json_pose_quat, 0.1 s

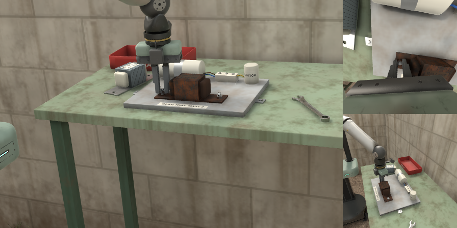R 472 377 916, 0 0 -100, 97 24 0, 12. Camera 1071 -877 1388, -39 84 -37, 92 39 -8
{"arm": {"position": [0.472, 0.377, 0.916], "rotation": [0.001, 0.617, 0.787, -0.001], "gripper": 0.012}}

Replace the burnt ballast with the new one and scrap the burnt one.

{"arm": {"position": [0.472, 0.376, 0.916], "rotation": [0.001, 0.622, 0.783, 0.000], "gripper": 0.000}}
